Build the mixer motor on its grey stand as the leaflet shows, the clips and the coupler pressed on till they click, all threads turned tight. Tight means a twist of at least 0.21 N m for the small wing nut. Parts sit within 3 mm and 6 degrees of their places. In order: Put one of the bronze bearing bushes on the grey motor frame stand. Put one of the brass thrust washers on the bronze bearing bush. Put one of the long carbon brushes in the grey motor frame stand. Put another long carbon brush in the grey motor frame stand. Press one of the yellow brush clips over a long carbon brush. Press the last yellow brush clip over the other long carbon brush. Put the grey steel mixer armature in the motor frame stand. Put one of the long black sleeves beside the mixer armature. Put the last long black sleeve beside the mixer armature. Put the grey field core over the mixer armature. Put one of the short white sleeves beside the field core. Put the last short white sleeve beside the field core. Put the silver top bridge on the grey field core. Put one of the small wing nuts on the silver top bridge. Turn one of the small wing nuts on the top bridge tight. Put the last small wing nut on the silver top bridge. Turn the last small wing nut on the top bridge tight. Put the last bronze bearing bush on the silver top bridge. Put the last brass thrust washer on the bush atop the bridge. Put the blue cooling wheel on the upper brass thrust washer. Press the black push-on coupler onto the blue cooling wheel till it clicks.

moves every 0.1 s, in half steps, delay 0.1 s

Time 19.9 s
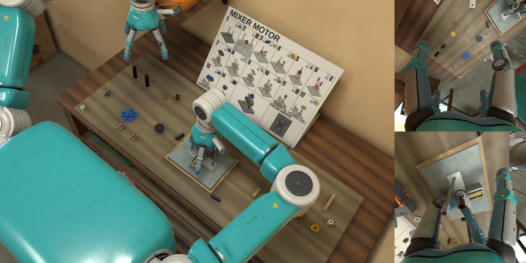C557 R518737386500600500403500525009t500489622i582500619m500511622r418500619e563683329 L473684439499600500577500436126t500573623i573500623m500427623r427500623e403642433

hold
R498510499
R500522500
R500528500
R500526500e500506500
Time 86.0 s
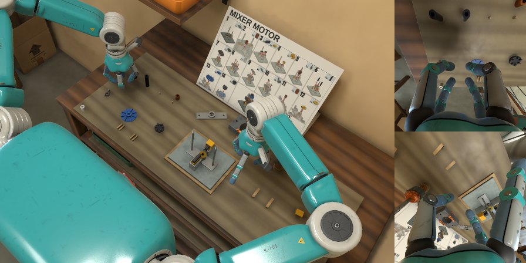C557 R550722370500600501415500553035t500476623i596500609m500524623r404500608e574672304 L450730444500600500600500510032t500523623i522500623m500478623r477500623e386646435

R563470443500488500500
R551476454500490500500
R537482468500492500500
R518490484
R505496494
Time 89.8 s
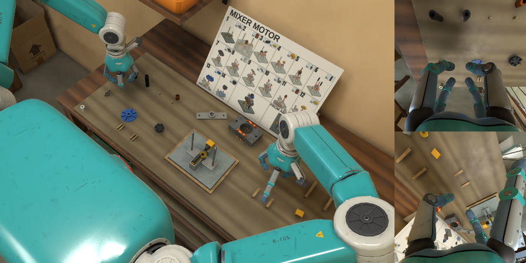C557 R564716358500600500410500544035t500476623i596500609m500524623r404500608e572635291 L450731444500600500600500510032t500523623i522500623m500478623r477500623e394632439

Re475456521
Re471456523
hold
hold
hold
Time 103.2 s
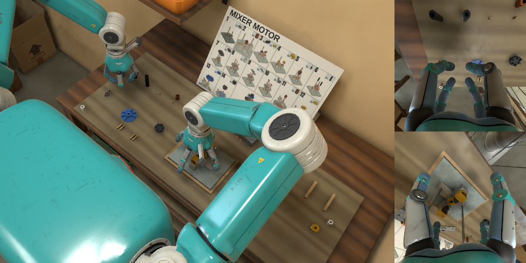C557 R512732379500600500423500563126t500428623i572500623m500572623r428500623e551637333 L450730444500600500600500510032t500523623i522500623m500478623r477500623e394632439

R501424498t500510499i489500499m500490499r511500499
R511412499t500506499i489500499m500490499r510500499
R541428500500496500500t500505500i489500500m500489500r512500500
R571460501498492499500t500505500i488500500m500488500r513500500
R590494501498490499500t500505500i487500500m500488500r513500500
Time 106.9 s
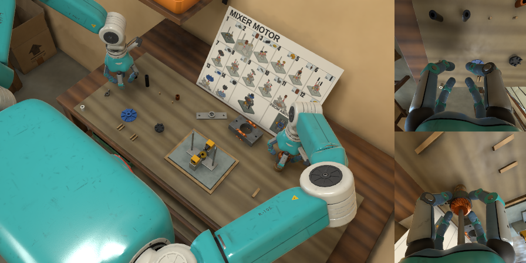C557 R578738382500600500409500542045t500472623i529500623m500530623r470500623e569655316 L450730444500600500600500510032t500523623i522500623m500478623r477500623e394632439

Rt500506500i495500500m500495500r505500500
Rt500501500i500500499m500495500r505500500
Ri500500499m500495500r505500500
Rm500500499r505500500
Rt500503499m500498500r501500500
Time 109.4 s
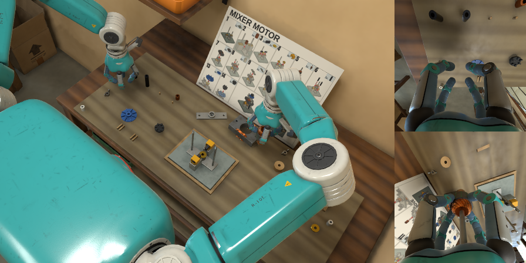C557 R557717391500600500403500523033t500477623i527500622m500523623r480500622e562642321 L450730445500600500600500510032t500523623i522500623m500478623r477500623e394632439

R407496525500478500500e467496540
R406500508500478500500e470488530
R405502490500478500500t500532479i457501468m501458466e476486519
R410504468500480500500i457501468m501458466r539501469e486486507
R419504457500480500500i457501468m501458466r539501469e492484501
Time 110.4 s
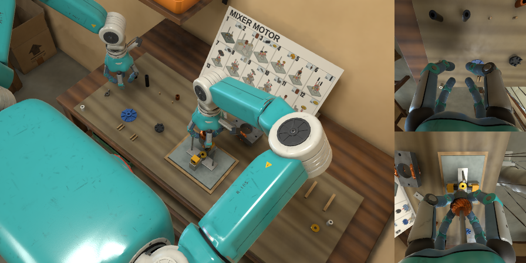C557 R518720387501600500400501490033t500477623i526500622m500523623r479500622e553637331 L450731445500600500600500510032t500523623i522500623m500478623r477500623e394632439

Ri457501468m502458466r539501469
Ri457501468m502458466r539501469
Ri457501468m502458466r539501469
Ri457501468m502458466r539501469
Ri457501468m502458466r539501469
Ri457501468m502458466r539501469
Ri457501468m502458466r539501469
Ri457501468m502458466r539501469
R498498499i457501468m502458466r539501469
R497508497499500502500i457501467m502458465r539501469
R497520495i457501467m502457465r539501469
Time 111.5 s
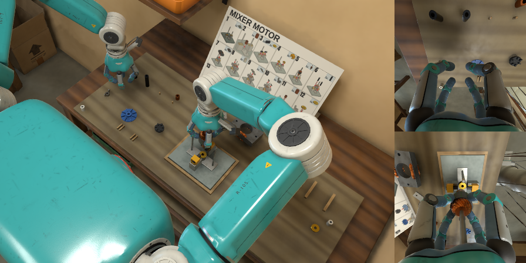C557 R518720387501600500400501490033t500477623i526500622m500523623r479500622e553637331 L450730445500600500600500510032t500523623i522500623m500478623r477500623e394632439

R497526495499500502500i457501468m502458466r539501470
R498524496499500502500i457501468m502458466r539501470
R500516497i457501467m502458465r539501469
R498508496i457501467m502458465r538501469
R497504497i457501467m502458465r538501469
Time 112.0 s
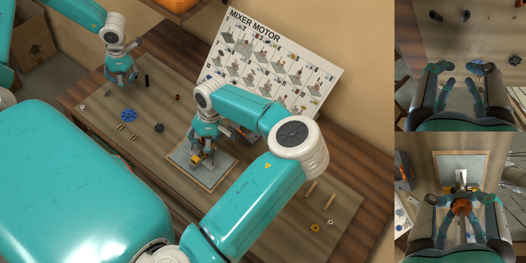C557 R518727386499600499400499490033t500477623i526500622m500523622r480500622e554642332 L450730445500600500600500510032t500523623i522500623m500478623r477500623e394632439

R498504499i457501468m502458466r538501470
R498502499i457501467m502458465r538501470
Ri457501467m503458465r538501470
Ri457501467m503458465r538501470
Ri457501467m503458465r538501470
Ri457501467m503458465r538501470
Ri457501466m503457465r538501470
R497496500i457501466m503457465r538501470
Ri457501466m503457465r538501470
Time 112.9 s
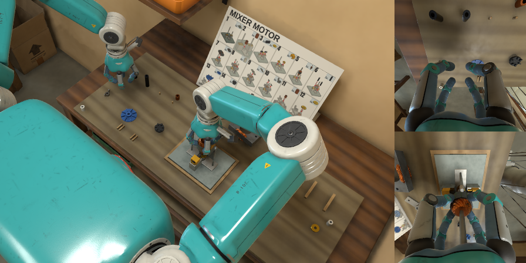C557 R517728386499600499400499490033t500477623i526500622m500523622r479500622e554643332 L450730445500600500600500510032t500523623i522500623m500478623r477500623e394632439

R498500499t501531480i457501467m503457466r538502471
R500502497i457501467m503457465r538502471
R500506497i457501467m503457465r538502471
R498506499i457501467m503457465r538502471
R498508499i457501467m503457465r538502471
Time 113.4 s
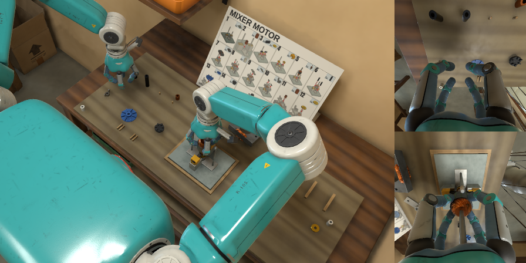C557 R517730386499600499400499490033t500477623i526500622m500523622r479500622e554644333 L450730445500600500600500510032t500523623i522500623m500478623r477500623e394632439

R498508499i457501467m503457465r538502471e496502505
Rt501531480i457501467m503457465r538502471
R498498499t501531480i457501466m503457465r538502471
Rt501531480i457501466m503457465r538502471
Rt501531480i457501466m503457465r538502471
R498496499t501531480i457502467m503457465r538502471
Rt501531480i457502467m503457465r538502471
Rt501531480i457502466m503457465r538502471
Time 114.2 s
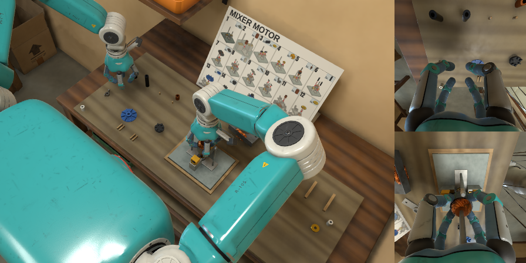C557 R517732386499600499400499490033t500477623i526500622m500523622r479500622e553644334 L450730445500600500600500510032t500523623i522500623m500478623r477500623e394632439

Rt501531480i456502466m503457465r538502471
Rt501531480i457502466m503457465r538502471
R498498499t500517492i474501487m502474486r522501488 L501498508
Rt500501500i499500500m500499500r501500500 L504502524e492522509
Rt500499500i501500500m500501500r499500500 L506508543e494534513
Rt500498500i502500500m500502500r498500500 L506514562500498500500e503532513
Rt500497500i503500500m500503500r497500500 L509514572e514530511
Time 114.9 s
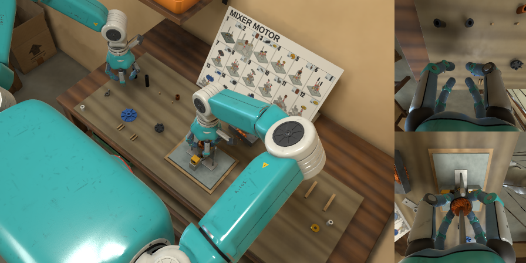C557 R517732386499600499400499490037t500475623i528500623m500525623r478500623e553644334 L451732450500600500600500510032t500523623i522500623m500478623r477500623e393636440

Rt500492500i507500500m500508500r490500500 L510514573e518530510
R500486497t500483499i517500500m500517500r481500500 L509514562501500498500e516528508
R498464499t500478499i523500500m500523500r475500500 L506510546e513522506
R500436497t500474500i527500501m500527500r472500501 L503502528
R501414496503500497500t500478500i523500500m500525500r475500500
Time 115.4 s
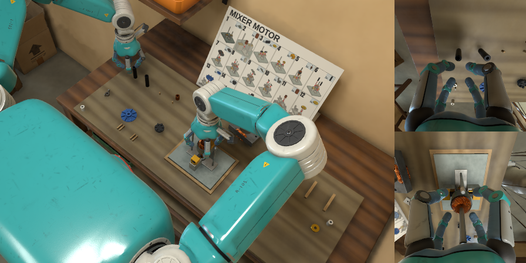C557 R517729386499600499400499490067t500459623i543500623m500539623r462500623e553642333 L454736467500600500599500510032t500523623i522500623m500478623r477500623e397644443

R514410486503508497500t500485500i513500500e508448465
R538426469501522498500i505500499e521454450 L498498499
R561454454500532500500e534468437
R574486444499536502500e540484432
R581508442500536500500r499500500e540496432
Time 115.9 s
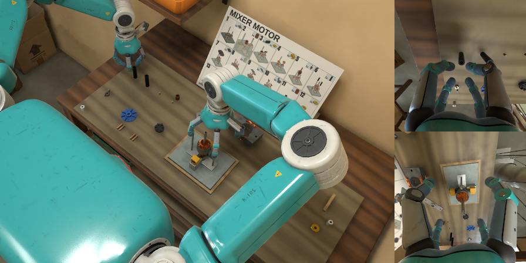C557 R525710381501600501400501504114t500436623i563500623m500564624r437500623e558631321 L454736469500600500599500510032t500523623i522500623m500478623r477500623e398644443

R578524443500536500500e538506435
R575532443500536500500e534510440
R576536446500538500500
R576538446500538500500
R574540444498536499500
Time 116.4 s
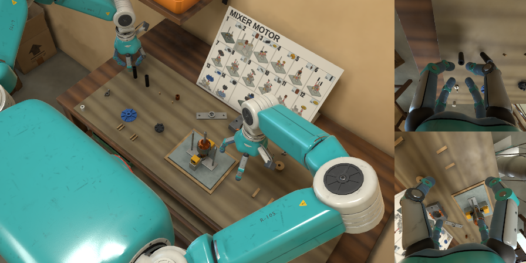C557 R546717366500600501407500538114t500436623i564500623m500564623r436500623e568632304 L454736469500600500599500510032t500523623i522500623m500478623r477500623e398644443

R574538444498536499500
R574538447500538500500e518518450
R566534454500532500500
R548524464500524500500
R527514476500514500500
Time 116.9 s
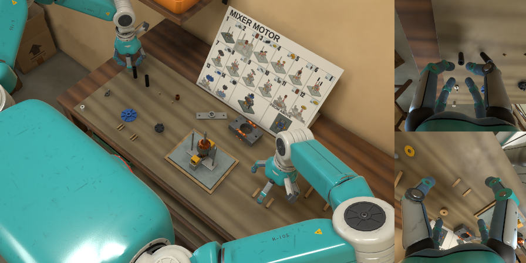C557 R566728352500600500425500566114t500436623i564500623m500564623r436500623e573638290 L454736469500600500599500510032t500523623i522500623m500478623r477500623e398644443

R512504489501506498500
hold
hold
hold
hold
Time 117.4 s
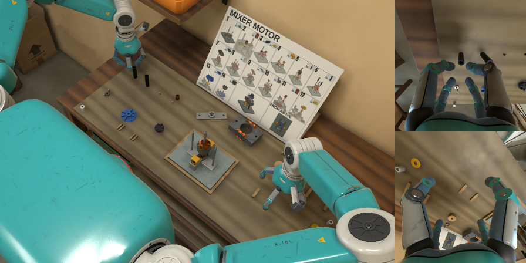C557 R569730349500600500429500571114t500436623i564500623m500564623r436500623e574639287 L454736469500600500599500510032t500523623i522500623m500478623r477500623e398644443

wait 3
L503502500
L504508501
L506514505
L508518506
L508520506
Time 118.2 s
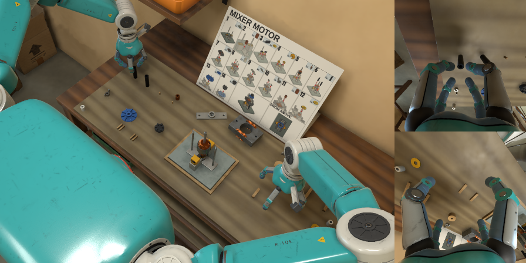C557 R569730349500600500429500571114t500436623i564500623m500564623r436500623e574639287 L455739470500600500599500510032t500523623i522500623m500478623r477500623e399646443

L505522504
L502516501
L498510499
L498504499
hold
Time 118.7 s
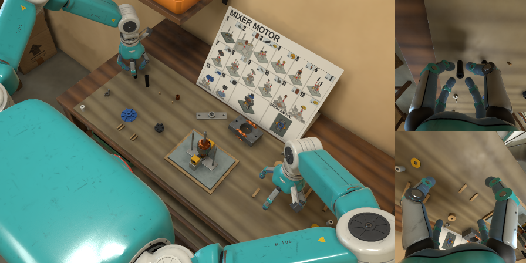C557 R569730349500600500429500571114t500436623i564500623m500564623r436500623e574639287 L456744471500600500599500510032t500523623i522500623m500478623r477500623e402650444

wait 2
Lt500495500i495500500m500505500r505500500
hold
Lt500495500r506500500
Lt500495500i495500500m500505500r506500500
Lt500495500i495500500m500505500r506500500
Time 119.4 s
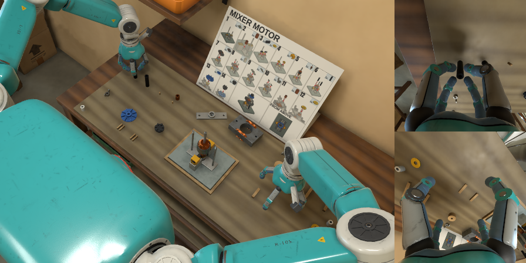C557 R569730349500600500429500571114t500436623i564500623m500564623r436500623e574639287 L456744471500600500599500510023t500518623i519500623m500482623r482500623e402650444

Lt500495500i495500500m500505500r506500500
Lt500495500i495500500m500505500r506500500
Lt500495500i495500500m500505500r506500500
Lt500498500i497500500m500505500
Lt500495497i492500496m500507496r508500495
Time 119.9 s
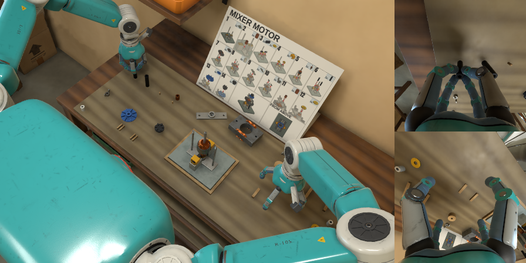C557 R569730349500600500429500571114t500436623i564500623m500564623r436500623e574639287 L456744471500600500599500510011t500512624i513500624m500487624r488500625e402650444

Lt500490494i485500491m500515491r515500490
Lt500486491i479500487m500520487r521500486
Li480500487m500519488r519500488
Lt500488493
hold
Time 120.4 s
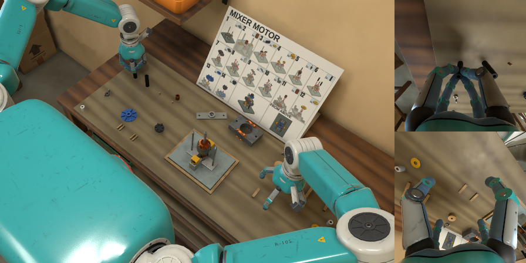C557 R569730349500600500429500571114t500436623i564500623m500564623r436500623e574639287 L456744471500600500599500510007t500509622i513500623m500488623r491500622e402650444

Lt500490494r517500489
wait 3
L500496497m501520487r516499490
hold
Li480499488m501520488r516499490
L498496499i480499488m501520488r516499490
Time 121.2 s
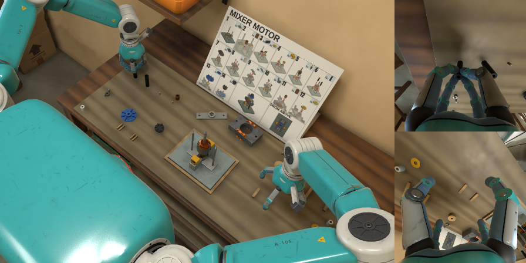C557 R569730349500600500429500571114t500436623i564500623m500564623r436500623e574639287 L456744470500600500599500510007t500509622i513500623m500488623r491500622e402650444

Li480499488m501520488r516499490
L498492499i480499487m502520487r516499490
L498478499i480499487m502520487r516499490
L498466499i480499487m502520487r516499490
L498474499i480499487m502520487r516499490
L499486494i480499488m502520488r516499491
L508486478500490500500t501491495i480498488m502520488r516498491
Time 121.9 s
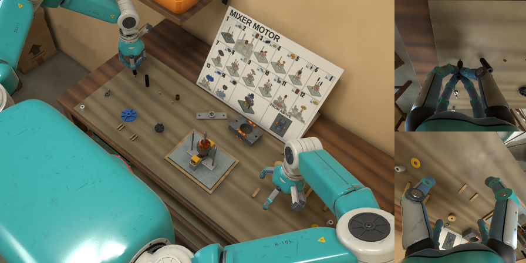C557 R569730349500600500429500571114t500436623i564500623m500564623r436500623e574639287 L456739471500600500599500510007t500509622i513500623m500488623r491500622e400647444

L517476457500478500500t501491495i480498488m502520488r516498491
L526464433500466500500i480498487m502520487r516498490
L533454416498458499500t501490494i480498487m503520487r516498490e520450482
L535452410498454499500t501490494i480498487m503520487r516498490
L535452410499454502500t501491494i480498487m503520487r516498490
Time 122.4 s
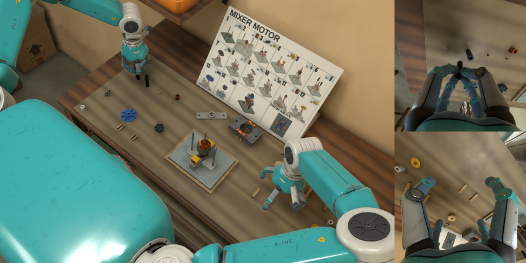C557 R569730349500600500429500571114t500436623i564500623m500564623r436500623e574639287 L462733457501600500594499533007t500509622i512500623m500488623r491500623e403639441

L535452410499454502500i480498487m503520487r516498490
L535452410500452500500t501491495i480498488m503520488r516498491
L535452407500452500500t501491495i479498487m503520487r515498490
L536452408499452502500t501491495i479498487m503520487r515498490
L538454410498452499500t501491495i479498487m503520487r515498490e545452457
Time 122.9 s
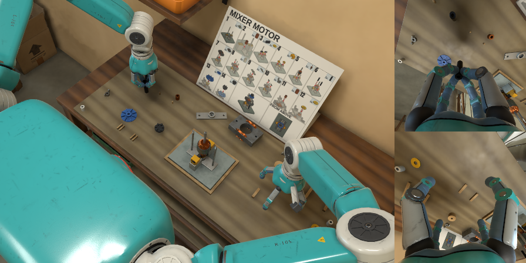C557 R569730349500600500429500571114t500436623i564500623m500564623r436500623e574639287 L471720434500600501572499569008t500509622i512500623m500488623r491500623e411626434

L539456411498454499500t501491495i479498487m503520487r515498491
L547460414500454500500t501491495i479498487m503520487r515498491
L557466418499454502500t501491495i479498487m503520487r515498491
L569474425497452500500t501491495i479498487m503520487r515498491
L579484433498452499500t501491495i479498487m503520487r515498491
